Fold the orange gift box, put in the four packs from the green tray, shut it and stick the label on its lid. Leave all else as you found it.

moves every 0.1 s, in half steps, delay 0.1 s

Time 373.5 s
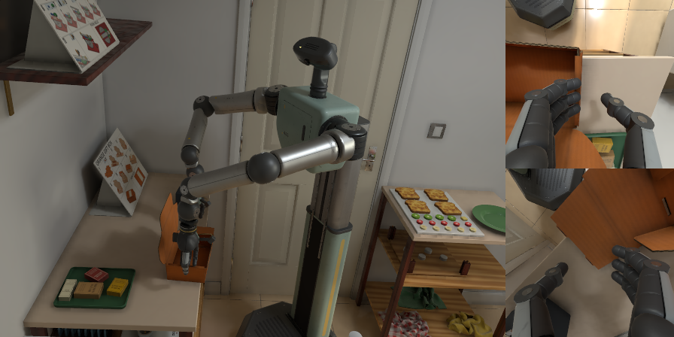C526 R456769663500600500440500420068t500457645i523542646m500542647r477542647e458659725 L460758565500600495496495400030t500527645i523478645m500478645r477479645e519646549

L504552499i500489504m500489504
L504554499i500488505r500487504
Lm500487505r500486504
L503554498i500486505r500485504
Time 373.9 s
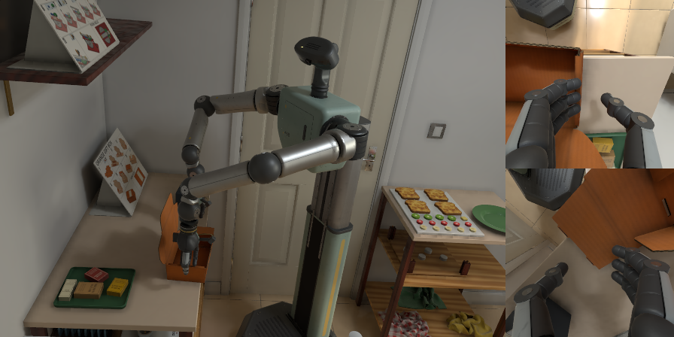C526 R457769663500600500440500420068t500457645i523542646m500542647r477542647e458659724 L460758566499600495496495400030t500527645i523479645m500479645r477479645e519646550

Lm500486505r500484504
R495502496 L495504496500500500500t500499500r500484505
Li500485506m500485506r500483505
Li500492503m500492503r500491502
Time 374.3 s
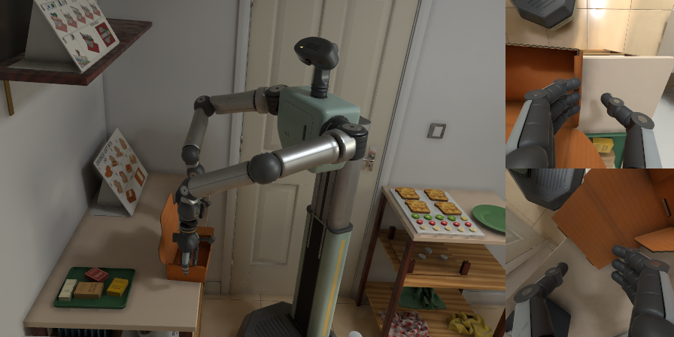C526 R456769663500600500440500420068t500457645i523542646m500542647r477542647e458660725 L460757565500600497496497400036t500527645i523473648m500473648r477472648e519646549

R506496501 Li500498501m500497501r500497501
Li500501500m500499500r500499500
Lt500501500i500501499m500500499r500501500
L503504500i500502499m500500499r500502499
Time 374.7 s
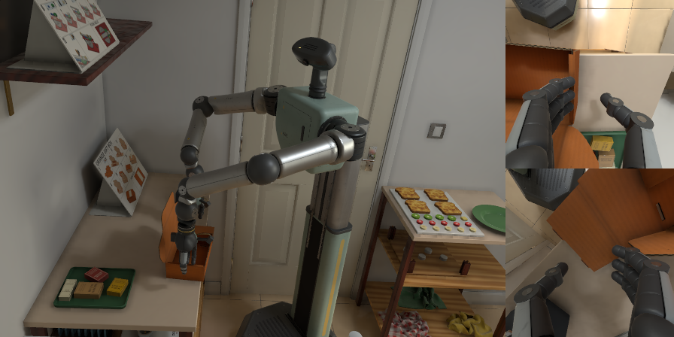C526 R456769662500600500440500420068t500457645i523542646m500542647r477542647e458659725 L459757565500600497496497400039t500526645i523470649m500470649r477468649e519645549

L500492497i500502499m500501499r500503499
L501486502494500499500i500502499m500502499r500503499
L504486509490502500500i500503499m500504499r500505499
L506492511491502502500i500503499m500504499
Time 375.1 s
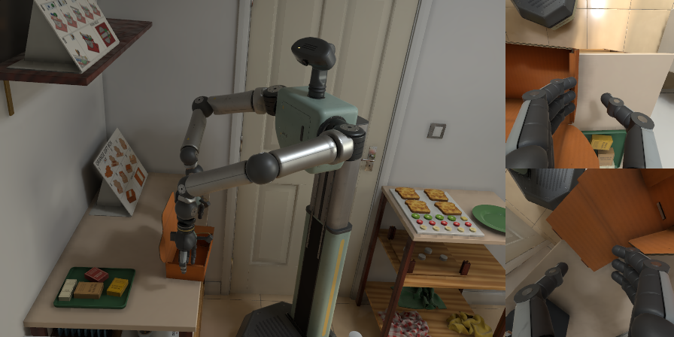C526 R456770662500600500440500420068t500457645i523542646m500542647r477542647e458659725 L458755566500600495496495400038t500527645i523472648m500471648r477471648e518644550

Lr500504499
L503500500498500501500
hold
hold
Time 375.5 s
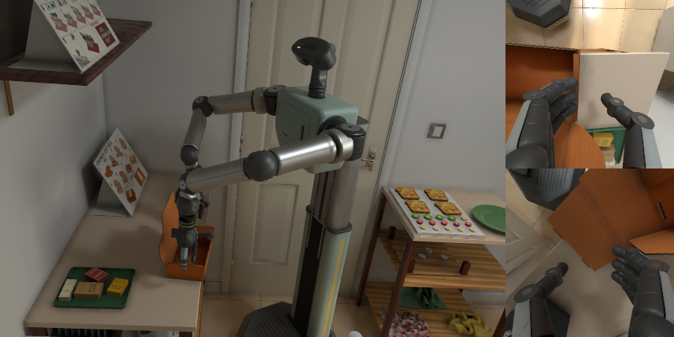C526 R456769662500600500440500420068t500457645i523542646m500542647r477542647e458659725 L458755567499600491495491401035t500527645i523474647m500474647r477475647e518644550

L504506499
L504514499
L504520499
L503520500
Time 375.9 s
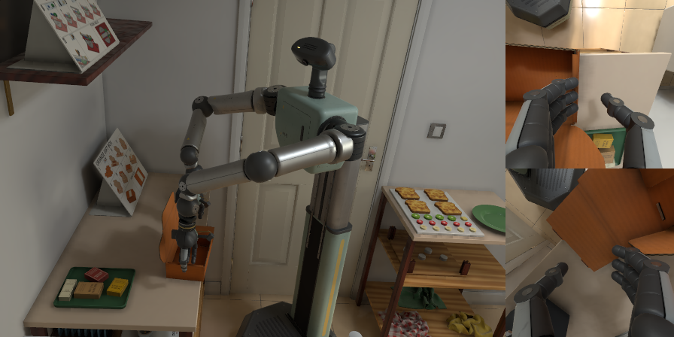C526 R456769662500600500440500420068t500457645i523542646m500542647r477542647e458659725 L458757567499600491495491400034t500527645i523475647m500474647r477475647e518645551

L504524499
L503532498r500498501
L503540498
L503548498i500496502r500495502
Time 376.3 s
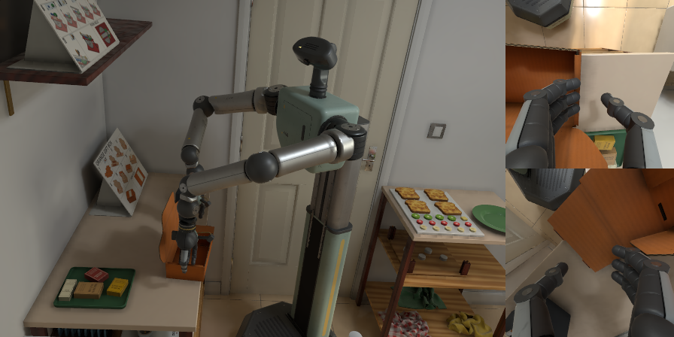C526 R456769663500600500440500420068t500457645i523542646m500542647r477542647e458659725 L458758567499600492495492400031t500527645i523478645m500478645r477479645e518646551

L505548496i500493504m500493504r500492504
L505546496i500489505m500489505r500488505
Li500486507m500486507r500485506
Li500484507m500484507r500483506
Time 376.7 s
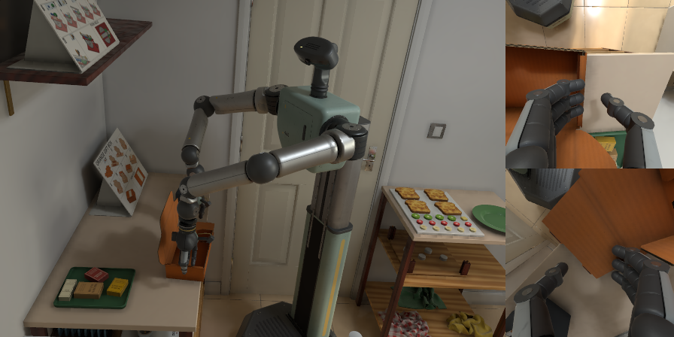C526 R457769663500600500440500420068t500457645i523542646m500542647r477542647e458659724 L458759567499600493495493400025t500527645i523484642m500484642r477484642e518647552

Li500482508m500482508r500481507
Li500480507m500481507r500479507
L503546498i500479507m500480507r500478506
Li500479506m500479506r500478505
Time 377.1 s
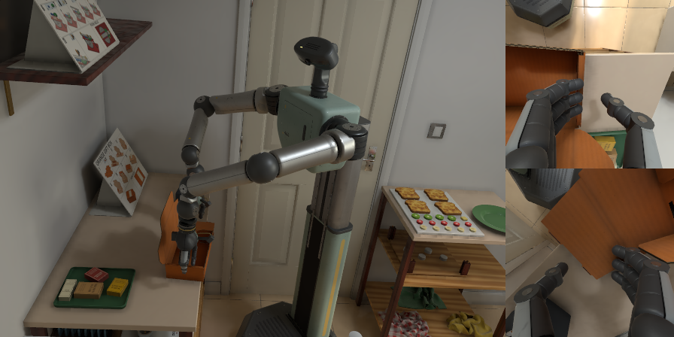C526 R457769663500600500440500420068t500457645i523542646m500542647r477542647e458660724 L458758567499600493495493400028t500527645i523481644m500481644r477482644e518647552

Li500480506m500481506r500479505
Lm500482505
L504548499494500499500t500501500i500481505m500482505r500480504
L503512508494508499500t500505500i500478503m500479503r500477502
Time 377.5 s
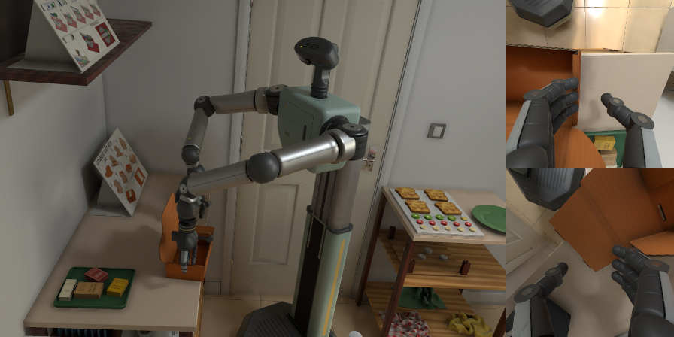C526 R457769663500600500440500420068t500457645i523542646m500542647r477542647e458660724 L458757567499600494495494400035t500527645i523474647m500474647r477474647e518647551

R490500500 L502470516494520499500t500508500i500474502m500475502r500473501
R452496509500502500500 L502460536496540501500t500511499i500483498m500483498r500487498e490458507
R417490516498504501500 L503468553500558500500t500512500i500500497m500499497r500501498e487460520
R423496485485502507500e498494501 L510492566503568500500t500512500i500504497m500503497r500504498e483482533
